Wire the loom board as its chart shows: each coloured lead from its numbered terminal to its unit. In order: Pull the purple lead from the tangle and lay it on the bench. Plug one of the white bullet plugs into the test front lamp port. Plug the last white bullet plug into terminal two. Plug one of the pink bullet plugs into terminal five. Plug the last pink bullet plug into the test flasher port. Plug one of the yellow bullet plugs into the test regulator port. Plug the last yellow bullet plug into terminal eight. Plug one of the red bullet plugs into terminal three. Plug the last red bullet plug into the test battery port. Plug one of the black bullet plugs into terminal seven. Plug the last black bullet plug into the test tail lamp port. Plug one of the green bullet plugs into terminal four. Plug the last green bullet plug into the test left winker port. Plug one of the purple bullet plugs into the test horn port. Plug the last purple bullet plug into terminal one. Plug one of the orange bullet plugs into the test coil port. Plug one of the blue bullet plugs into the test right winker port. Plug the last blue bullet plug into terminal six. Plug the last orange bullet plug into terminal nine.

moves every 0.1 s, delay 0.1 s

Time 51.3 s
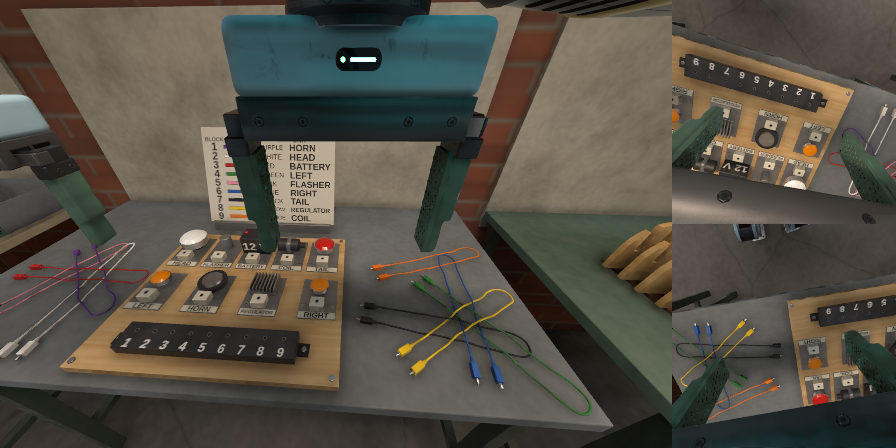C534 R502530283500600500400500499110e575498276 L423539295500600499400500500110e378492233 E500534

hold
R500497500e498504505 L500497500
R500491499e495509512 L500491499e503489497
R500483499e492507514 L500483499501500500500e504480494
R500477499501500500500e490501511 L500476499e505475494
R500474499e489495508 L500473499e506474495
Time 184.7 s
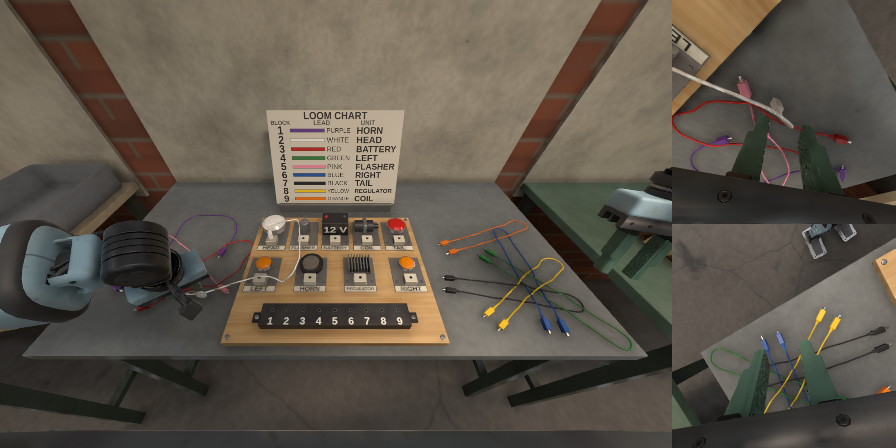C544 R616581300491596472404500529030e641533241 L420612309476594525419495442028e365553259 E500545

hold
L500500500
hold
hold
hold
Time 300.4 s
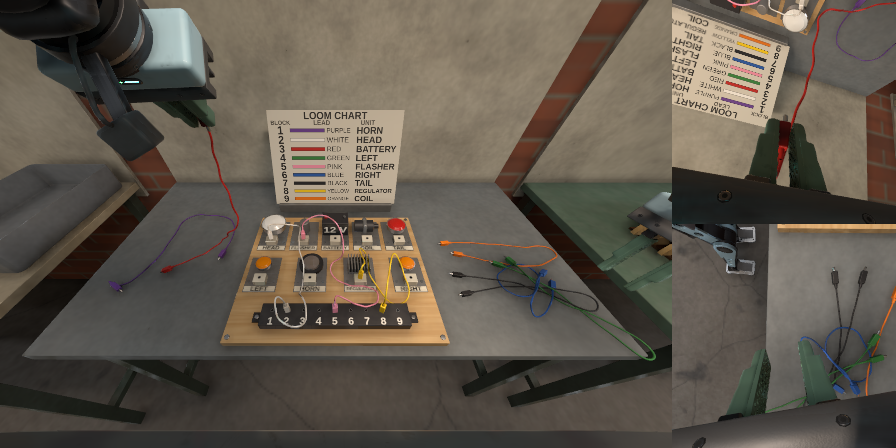C544 R614581298472596492474500597028e645542228 L457532326492571570401500488011e387508272 E500545

L525558481497491499500e529503523
L523559480497491499500
L521559481497491499500
L520559481497491499500
L520559480497491499500e540521525
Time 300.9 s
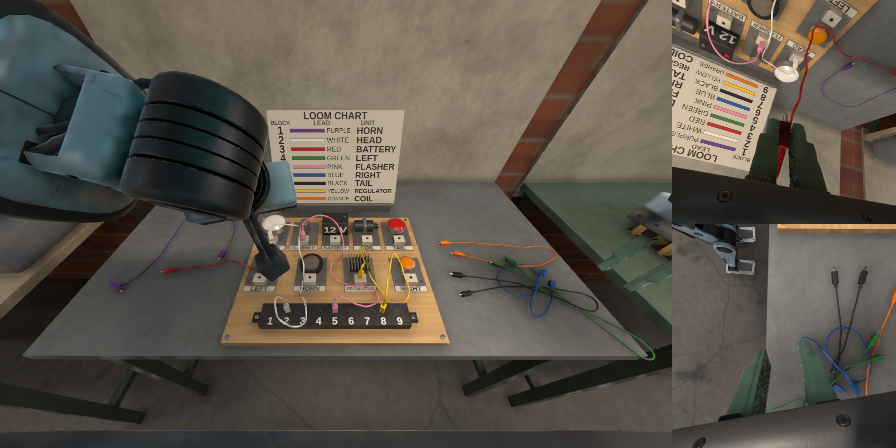C544 R614581298472596492474500597028e645542228 L470563316481575564404500471011e404512286 E500545

L520559480497491499500
L519559481498492499500
L516557484498493499500
L512550488498494499500e530532511
L508543492498496499500e520527507
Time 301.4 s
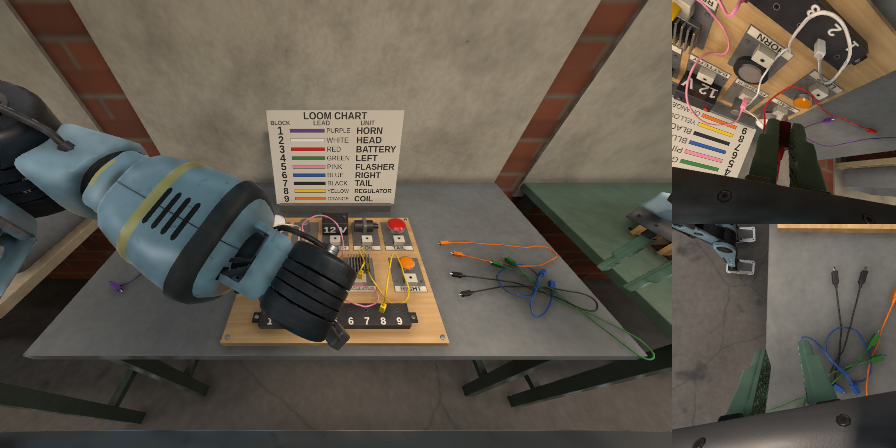C544 R614582298472596492474500597028e645542228 L480595306473577557410500457011e425528298 E500545

L504539495499497500500e514526505
L502538497499498500500e510524504
L501532498499498499500
L500525499
L500513500
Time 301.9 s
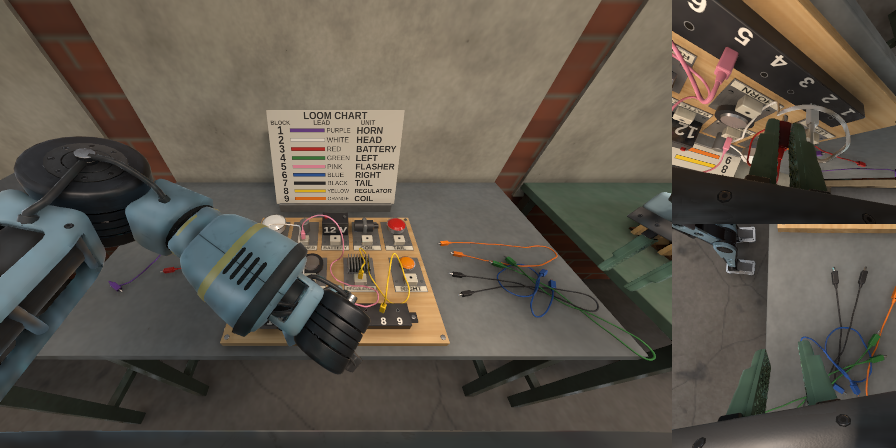C544 R614581298472596492474500597028e645542228 L482615303470579554413500451011e433541300 E500545

hold
hold
L499505501
L498511502501500501500
L499513501
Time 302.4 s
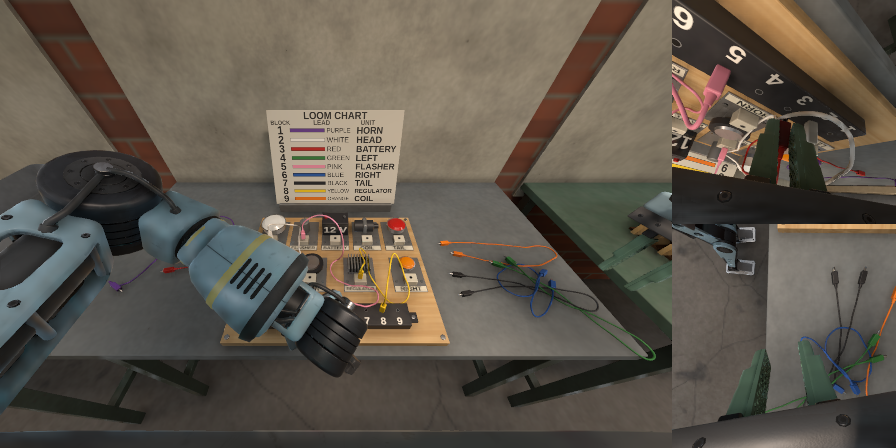C544 R614581298472596492474500597028e645542228 L482620303470579554413500451011e433544300 E500545

L500511500
L500511500
L500512500499500499500
L500511500
hold
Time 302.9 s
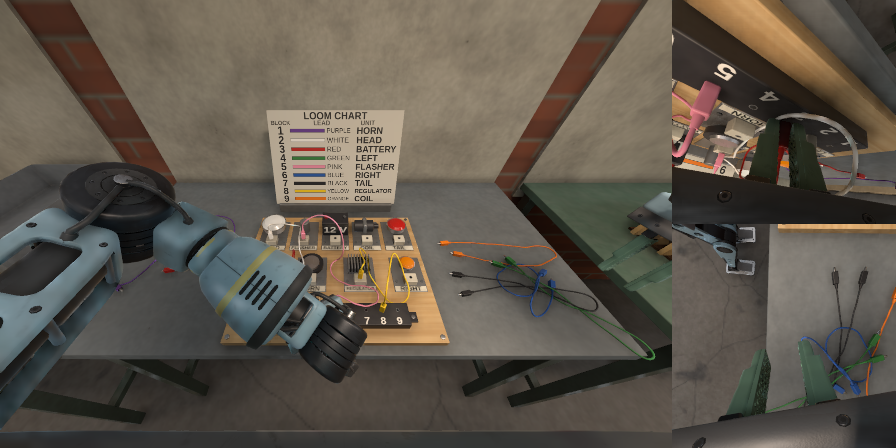C544 R614581298472596492474500597028e645542228 L482624304469577556413500451011e435548301 E500545

L501504500
L501501500e499497500
hold
hold
hold
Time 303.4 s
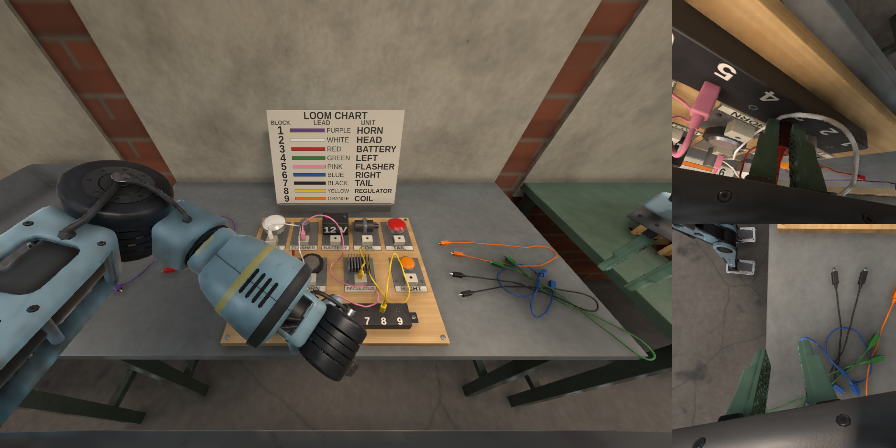C544 R614581298472596492474500597028e645542228 L482624304469578555413500451011e435547300 E500545

L501501500499500499510
hold
hold
L500501500500500500500
L500499499
L503491495
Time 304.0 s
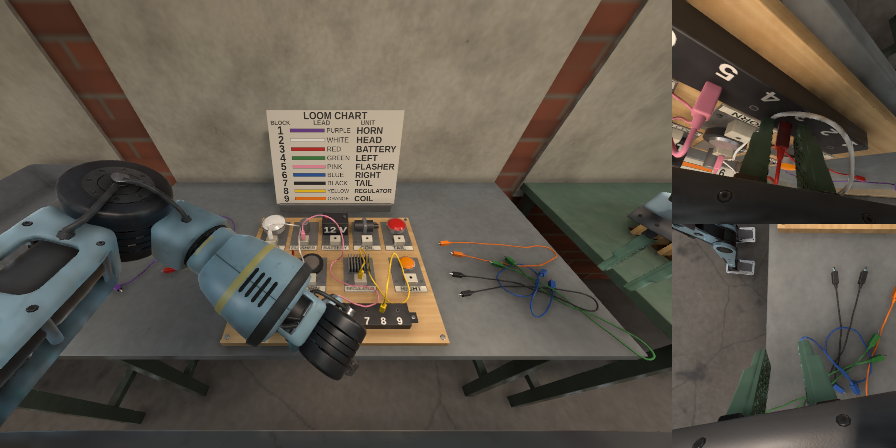C544 R614581298472596492474500597028e645542228 L482624304469578554413500451021e434547300 E500545

L505480491500501500500
L505468490497505498500
L502462492494510497507e479470498
L494462498489515495500e458466493
L487469503484519494500
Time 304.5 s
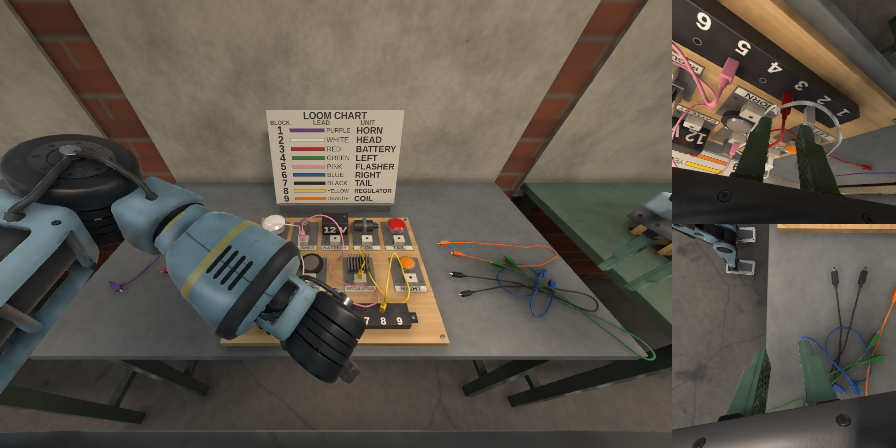C544 R614581298471596492474500597028e645542228 L483610300477582552408500460028e431539300 E500545

L479480506480518493500
L474491507477516494500
L470498508475515495500
L469501508474514496500
L468503507474514498500
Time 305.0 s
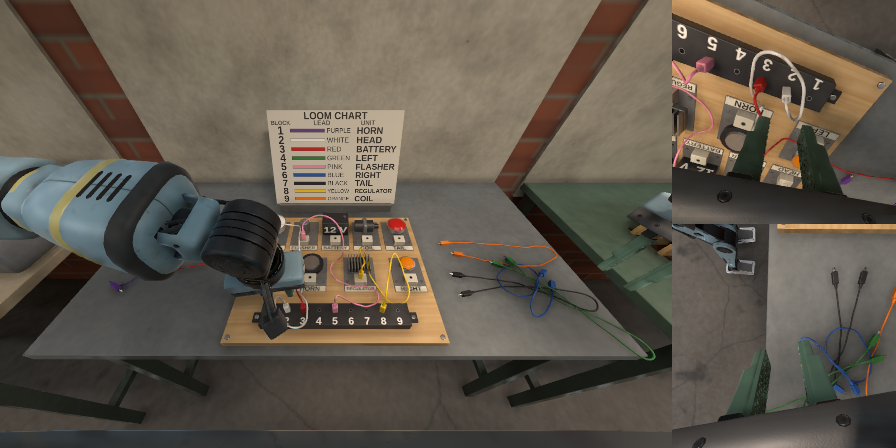C544 R614581298471596492474500597028e645542228 L470603303498598517401500489028e398533290 E500545

L468502507475515499500
L467502507477518501500
L465501507479520503500
L465501507481522504500e504502503
L466501508483524505500
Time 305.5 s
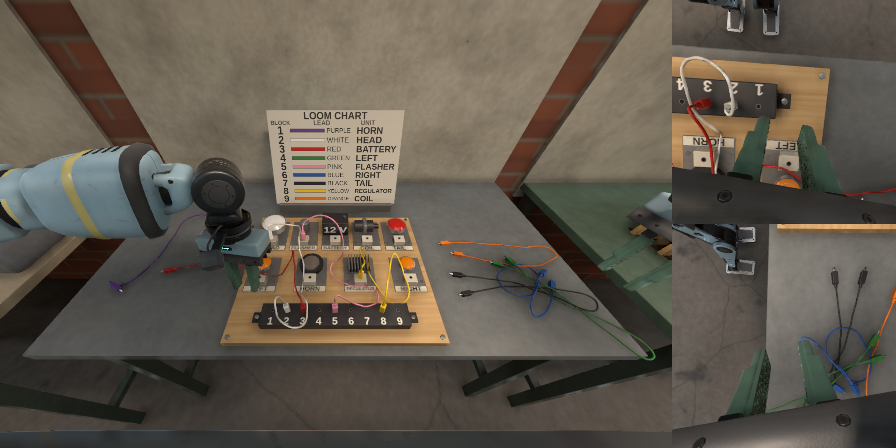C544 R614581298472596492474500597028e645542228 L453604307495597474402500521028e388538284 E500545

L468500509486525506500
L468500509489526507500
L469501510491528507500e510496506
L470501511493528506500e510488505
L471500512495529506500e506487502
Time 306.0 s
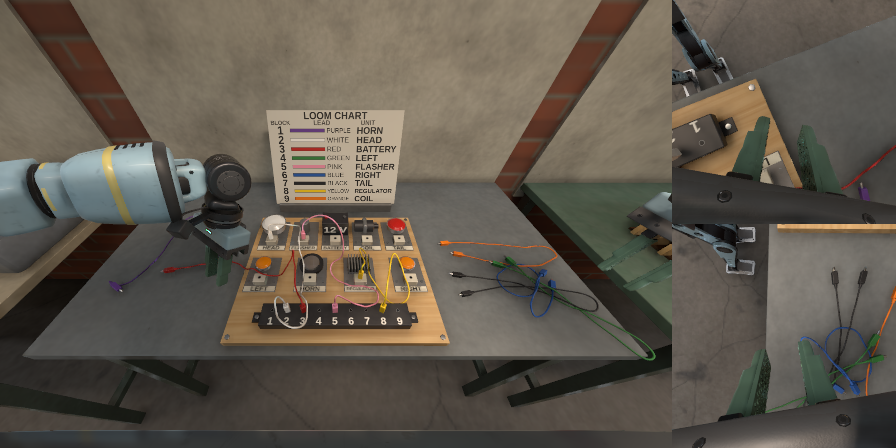C544 R614581298472596492474500597028e645542228 L436604312469587461423501564028e392538287 E500545

L472499511496529506500e501496500
L473500511497529506500
L473501512497529506500
L473500514498529507500
L474501514499529507500
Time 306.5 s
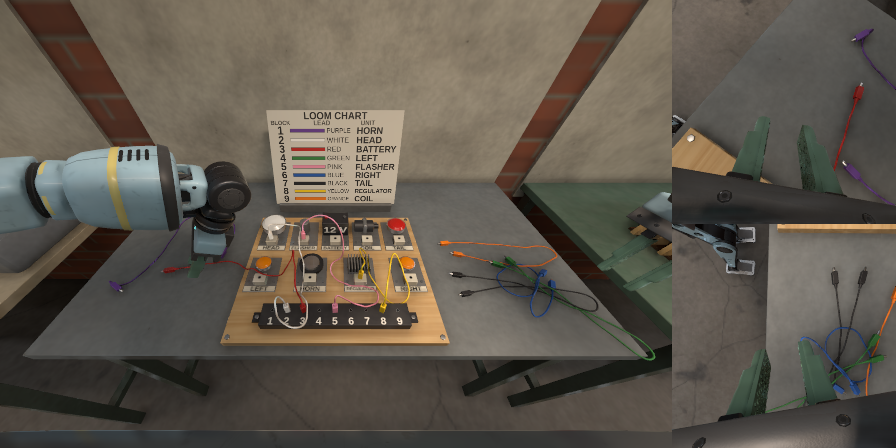C544 R614581298472596492474500597028e645542228 L421604318443580479466501594028e392535287 E500545

L475504513499528508500
L476508513500528510500
L477513513501526511500e496499497
L480516512501523511500
L486514509502517509500
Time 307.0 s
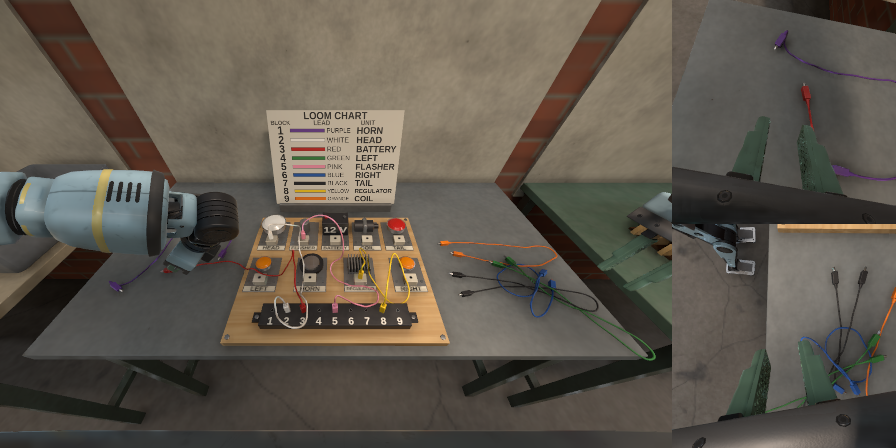C544 R614581298472596492474500597028e645542228 L408608326428568511515500599028e389534284 E500545

L492510505502511507500
L496506502
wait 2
L500500500500500500500
L499501500
L494504502500497500500
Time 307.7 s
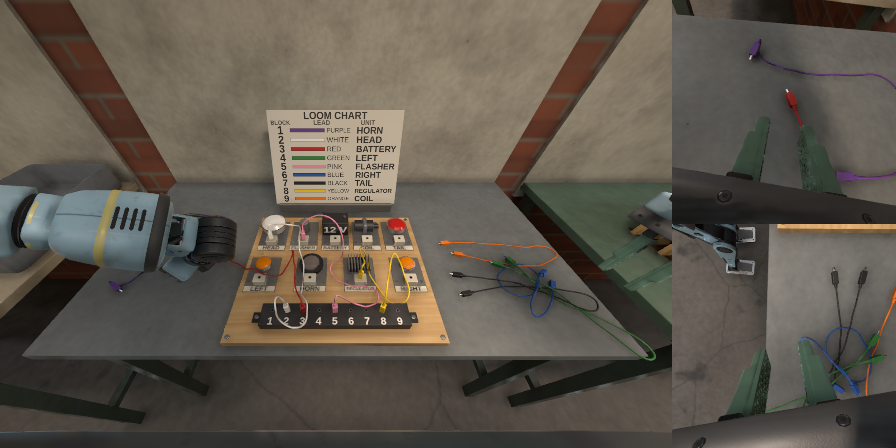C544 R614581298472596492474500597028e645542228 L404611328425562523529500596028e388536284 E500545

L488509505500492500500
L479515510500486501500
L472520513500482501500
L467523515500480501500
L466524515500479501500
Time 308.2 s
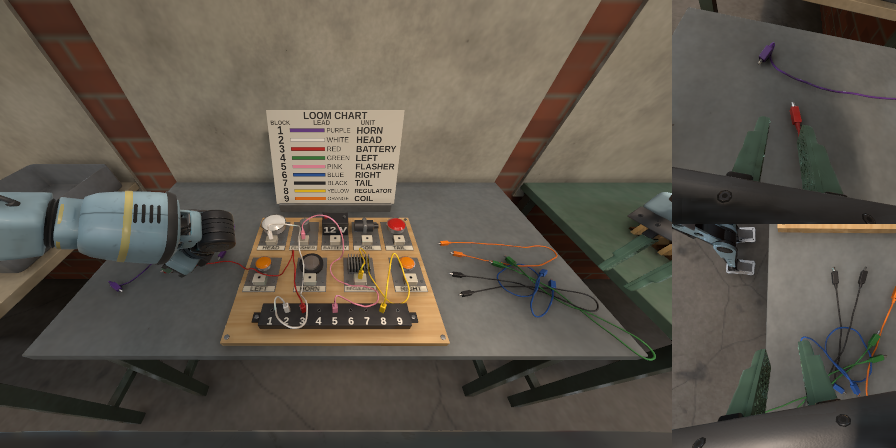C544 R614581298472596492474500597028e645542227 L394619332421561505507500600028e390541286 E500545

L471522513500481501500
L477520510500485501500
L485519507501491501500
L492519503501496500500e510512504
L497513501
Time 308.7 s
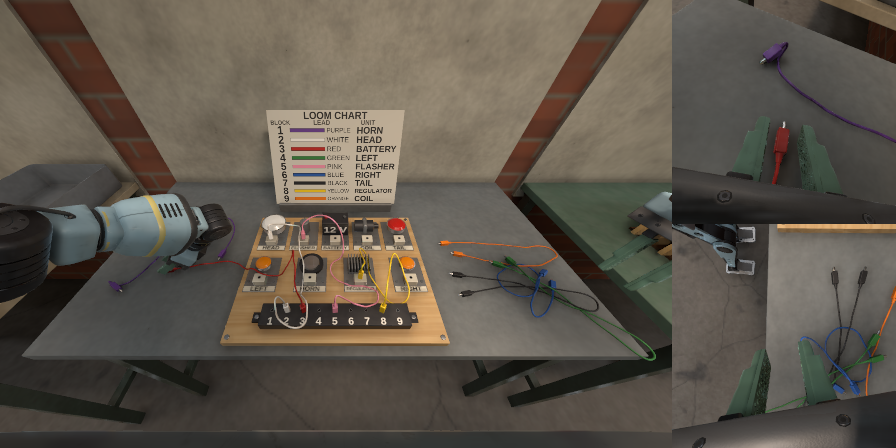C544 R614581298472596492474500597028e645542227 L382630338421559483479500598028e396553290 E500545

L499507500500500500472
hold
hold
hold
hold
hold
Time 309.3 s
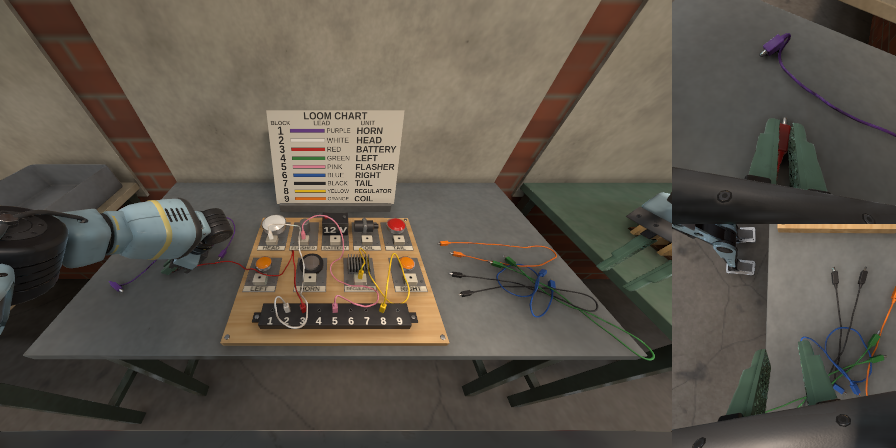C544 R614582298472596492474500597028e645542228 L382633338422560483479500598011e398556290 E500545

L502491500501498498500
L506480500501496496500
L510465501502492494500
L514453500502489492500
L517444501503487489500
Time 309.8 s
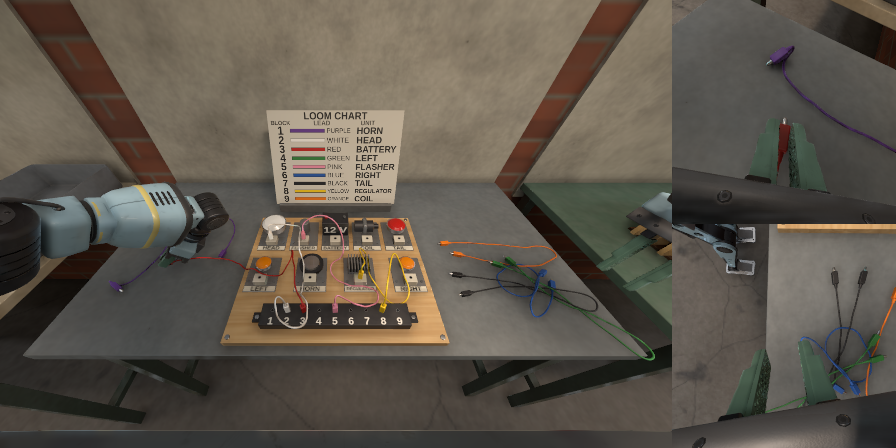C544 R614582298471596492474500597028e645542228 L385622338427565478471499596011e395551289 E500545

L520442501505486488500e493468496
L527442502506483487500
L534446503507481486500e504470499
L542455505509479486500e508474501
L549465507511479486500e508481501
